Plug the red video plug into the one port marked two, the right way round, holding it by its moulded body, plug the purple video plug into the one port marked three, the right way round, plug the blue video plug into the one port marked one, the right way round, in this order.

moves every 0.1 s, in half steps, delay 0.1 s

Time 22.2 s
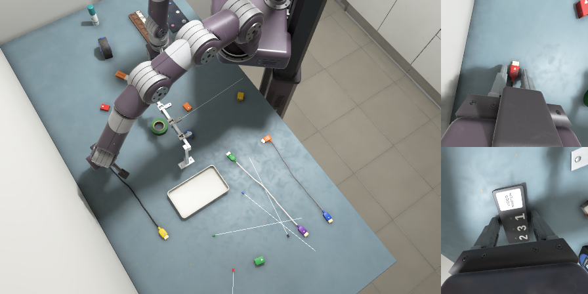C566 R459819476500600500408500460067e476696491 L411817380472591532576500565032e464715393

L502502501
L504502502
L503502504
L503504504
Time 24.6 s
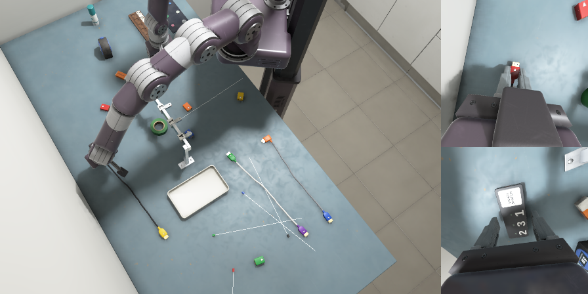C566 R459814477500600500408500460065e477692492 L410814381474592530576500565018e464713393

R512460512479504493491 L496428514488500492500
R513470515474506490500 L493416519485500491500
R515482516470506488490 L491404524483502490500
R515488516467508489500 L487396532482502492500
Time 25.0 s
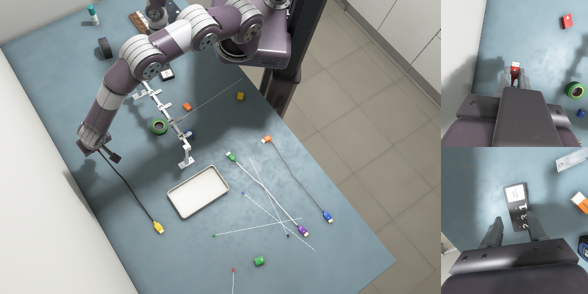C566 R461807479506599484407500463040e478685501 L409798383479596520576503565018e462696398

R515490516467510489492 L481392540480502491500
R514492518472514494500 L473398549479502493500
R511494518476518495495 L467406557482504496500
R509496518479522497500 L460416567485506500500
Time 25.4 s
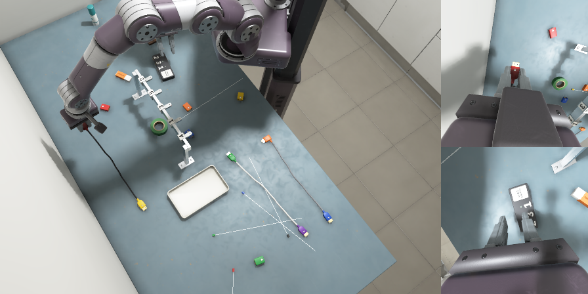C566 R464805483509592462404498473027e482687514 L403776393484599506577509563018e462677411

R508498517483526499496 L455426574488508503500
R508500515487528499500 L449434582490510507500
R507500514491528500500e515506520 L447444590492514507500
R505500513490526502500e510506516 L444454593495520511500
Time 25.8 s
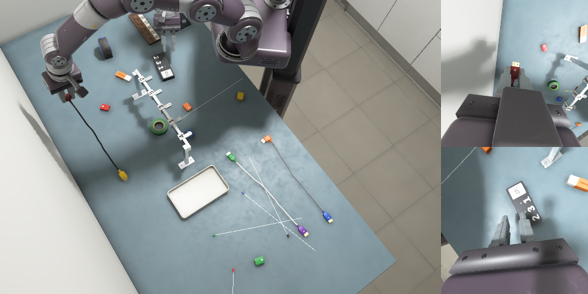C566 R465805486501587450400497493023e486689522 L393760410481598498581517556018e461668425

R504502515490526502495e508508515 L442464596496524514500
R504502515491528500500e509508513 L443472599496530514500
R505502513491528500500e506508511 L447476595493536515500
R505502513490526502500e502510510 L453482591491544514500
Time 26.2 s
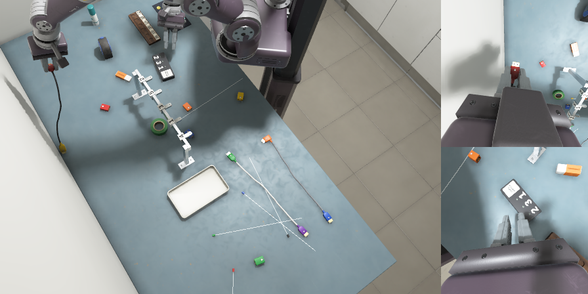C566 R466805489490583445401497514018e488690526 L380753431472596498589526538018e459667436

R506502511488526501496 L459488587489548510500
R504500511489522499500 L466490577487552509500
R502500510491518500500 L474494565485556508500
R504500506494514499500 L484498552484556506500
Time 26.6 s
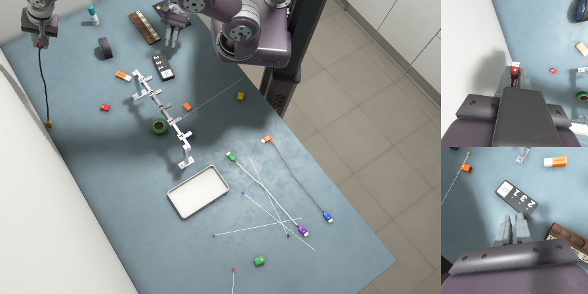C566 R466806492479578441405499532014e490692528 L371750449465594501594535499018e456670445

R503500504496510500500e478502499 L493502543482556505500e495510511
L504500530481556502500e502506514
L512502521480556500500
R504498502 L521502512480556500500
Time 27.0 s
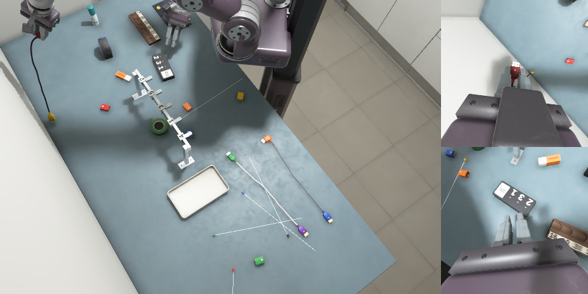C566 R466806492476577440407500538014e487693529 L370751458464593503580532450018e455672450

L525500503480554500500
L527502499481550498500
L526504497485544495500
L522504495486538496500
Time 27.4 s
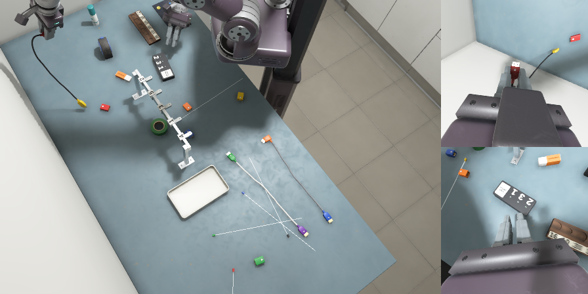C566 R466806493476577440407500537014e487693529 L375752459466594503558523422018e457670450

L520502494488530497500
L515500496492520498500
L512500497495514497500
L507498499496508498500
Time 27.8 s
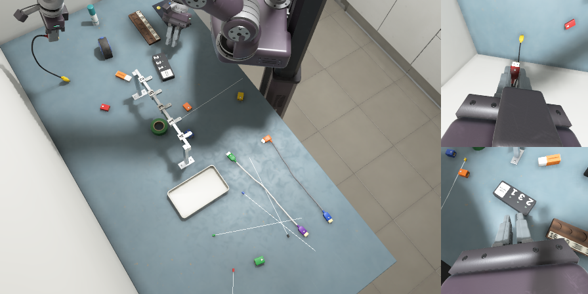C566 R466806493476577440407500537014e487693529 L378753458469595503541516410018e458668450

hold
hold
hold
hold
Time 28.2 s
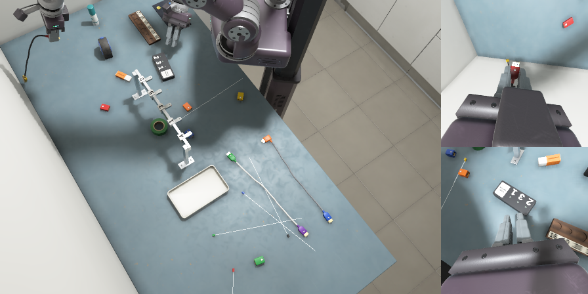C566 R466806493476577440407500537014e487693529 L378753457470595502539514409018e458668450

R503498499
R504498497 L505498498
hold
L503498499
